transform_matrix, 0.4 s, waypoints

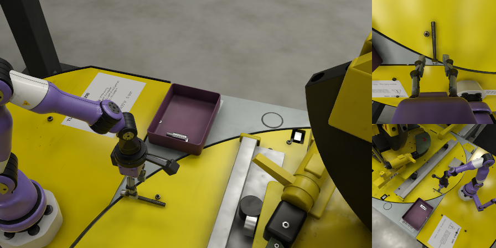R 255 -50 61, -1 0 -100, -67 -74 0, 38. Camera 149 -560 850, 28 60 -75, 90 -44 -2
matrix: 0.742 -0.671 -0.005 0.255 -0.671 -0.742 0.002 -0.050 -0.005 0.002 -1.000 0.061; gripper: 0.038

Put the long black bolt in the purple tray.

matrix: 0.743 -0.669 -0.005 0.254 -0.669 -0.743 0.001 -0.051 -0.005 0.003 -1.000 0.029
